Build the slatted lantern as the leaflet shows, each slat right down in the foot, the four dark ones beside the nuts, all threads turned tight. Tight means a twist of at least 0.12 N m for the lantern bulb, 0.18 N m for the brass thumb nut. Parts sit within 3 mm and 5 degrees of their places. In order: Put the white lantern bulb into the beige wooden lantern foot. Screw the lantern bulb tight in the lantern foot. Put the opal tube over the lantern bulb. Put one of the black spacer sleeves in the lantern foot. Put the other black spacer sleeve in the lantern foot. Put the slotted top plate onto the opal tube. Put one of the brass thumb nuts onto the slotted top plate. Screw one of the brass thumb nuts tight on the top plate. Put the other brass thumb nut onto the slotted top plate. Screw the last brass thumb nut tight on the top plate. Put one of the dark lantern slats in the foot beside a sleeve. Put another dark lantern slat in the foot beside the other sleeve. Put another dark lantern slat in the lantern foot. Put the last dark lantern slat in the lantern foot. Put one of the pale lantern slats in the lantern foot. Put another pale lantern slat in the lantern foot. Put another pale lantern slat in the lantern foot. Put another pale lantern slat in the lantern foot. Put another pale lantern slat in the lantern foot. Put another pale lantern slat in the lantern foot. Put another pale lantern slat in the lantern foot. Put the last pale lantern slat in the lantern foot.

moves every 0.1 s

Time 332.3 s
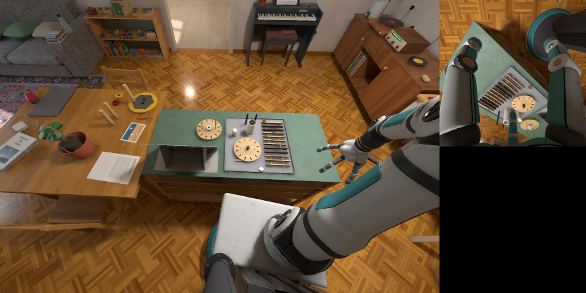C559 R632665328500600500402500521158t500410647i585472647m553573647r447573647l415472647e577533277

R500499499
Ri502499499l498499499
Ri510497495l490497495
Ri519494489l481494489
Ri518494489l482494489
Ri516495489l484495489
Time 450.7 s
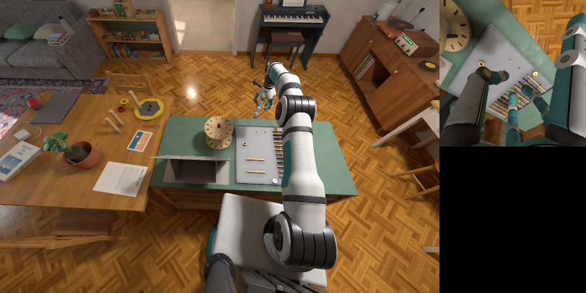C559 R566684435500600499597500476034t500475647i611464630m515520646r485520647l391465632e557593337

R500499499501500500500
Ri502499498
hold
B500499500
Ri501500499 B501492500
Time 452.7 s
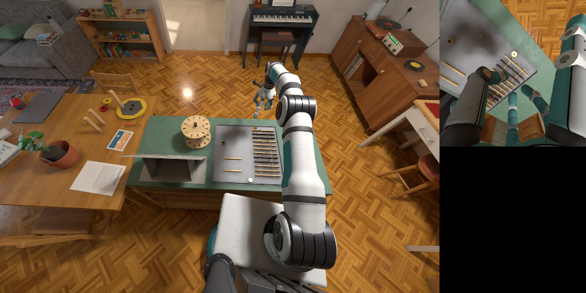C559 R566684435500600500597500476034t500475647i612464630m515520646r485520647l391465632e557593337

hold
Ri501500499
R501501498
R501505498e500510501
R501511498e500516501
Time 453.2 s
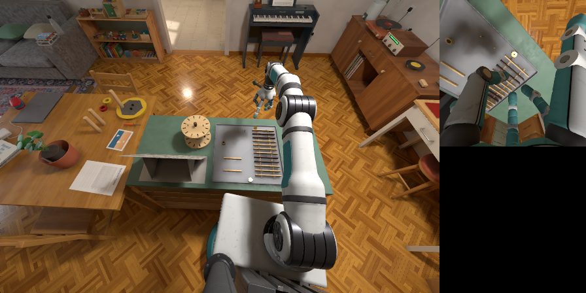C559 R566684435500600500597500476034t500475647i611464631m515520646r485520647l391465632e557592337

R501516499e500521501
R501520499i502499498e500523501
R501523498e500525501
R501522498e500525501
R501519498i501500499e500524501
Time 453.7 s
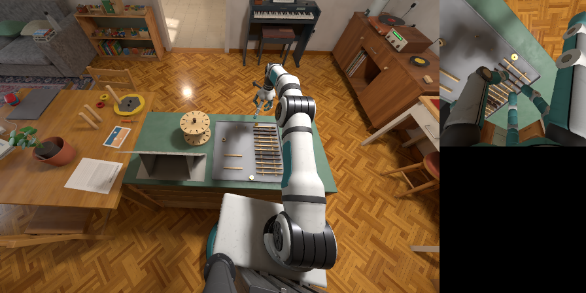C559 R566686435500600500597500476034t500475647i613463629m515520646r485520647l391465632e558592337

R501518498e500524501
R500521498e500525501
R500522499e500526501
R501519499e500524501
R501516498i502499498e500522500
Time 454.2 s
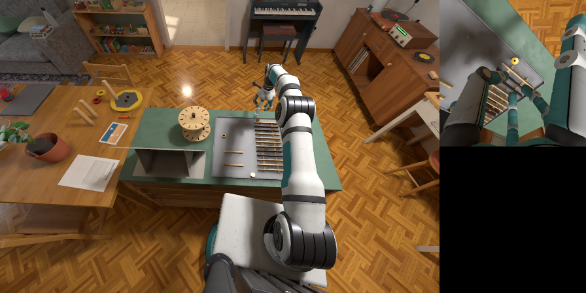C559 R566686435500600500597500476034t500475647i611464631m515520646r485520647l391465632e558593337

R501519498e500523500
R500520498e500525501
R501521499e500525501
R501519499e500523501
R501517498e500521501
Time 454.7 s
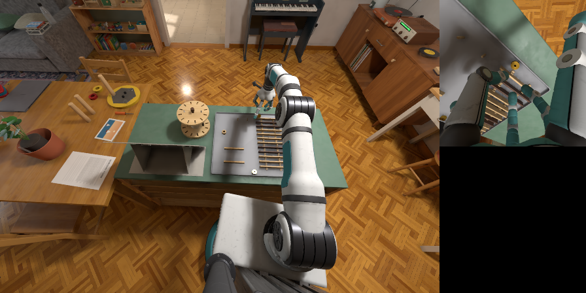C559 R566686435500600500597500476034t500475647i613463629m515520646r485520647l391465632e558593338

R500516498e500521500
R500517499e500523500
R501516499e500523501
R501512498e500519500
R501505498
